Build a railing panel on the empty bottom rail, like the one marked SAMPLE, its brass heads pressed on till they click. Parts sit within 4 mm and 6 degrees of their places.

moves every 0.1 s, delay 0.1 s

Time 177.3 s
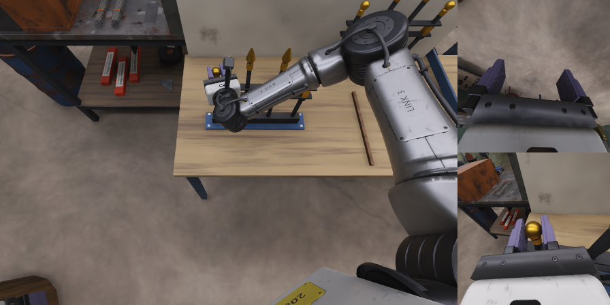C569 R491628369474514596597500526027e570577334 L383646210500600500587500550094e400610131 E470569

hold
R500500500
hold
hold
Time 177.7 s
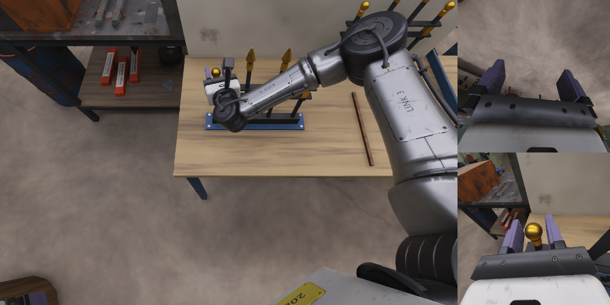C569 R490628370474513596597500526049e570577333 L383646210500600500587500550094e400610131 E470569

hold
hold
R500500499
R501498495
R503496489
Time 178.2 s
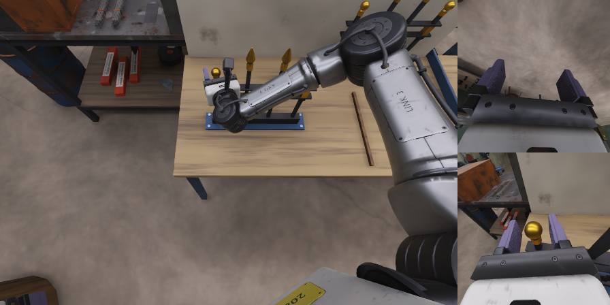C569 R491629369474513596597499526050e570577333 L383646210500600500587500550094e400610131 E470569

R506492479
R509487469
R510479465
R509472465
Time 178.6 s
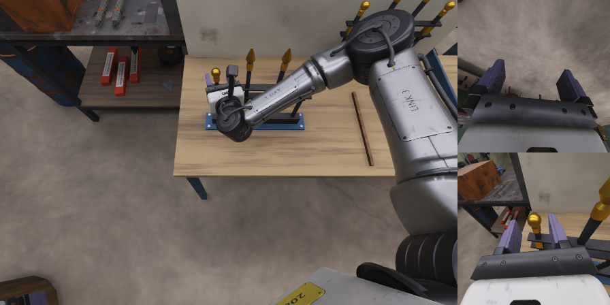C569 R493624359474514596596499526050e572576333 L383646210500600500587500550094e400610131 E470569

R508470468e504484501
R508473472
R506480480
R504488487
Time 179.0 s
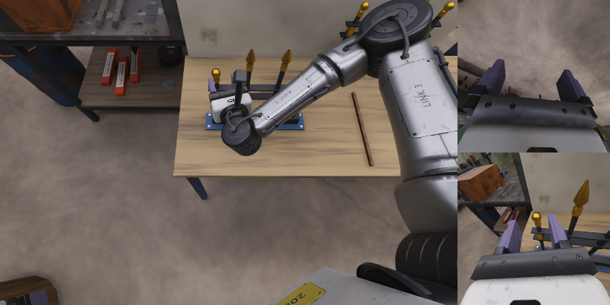C569 R497613346474514596596499526050e575571334 L383646210500600500587500550094e400610131 E470569

R501494494
hold
hold
R500500500
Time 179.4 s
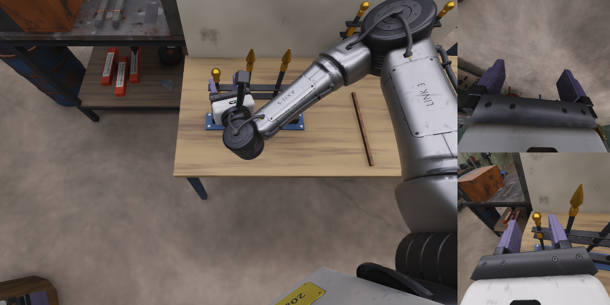C569 R497611344474513596597499526050e575570334 L383646210500600500587500550094e400610131 E470569

hold
hold
hold
hold
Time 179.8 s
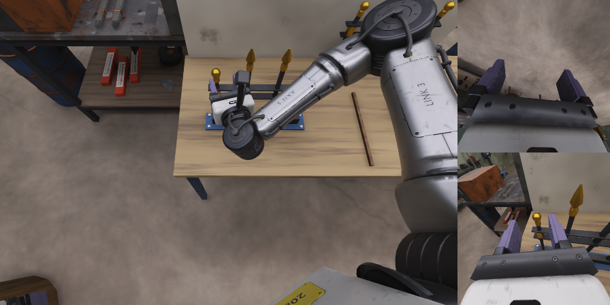C569 R497611344474513596597499526050e575570334 L383646210500600500587500550094e400610131 E470569

hold
hold
hold
hold
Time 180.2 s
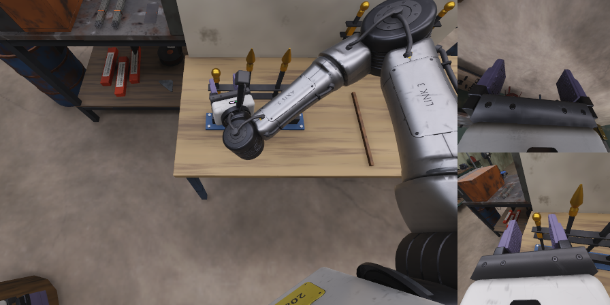C569 R497611344474513596597499526050e575570334 L383646210500600500587500550094e400610131 E470569

done
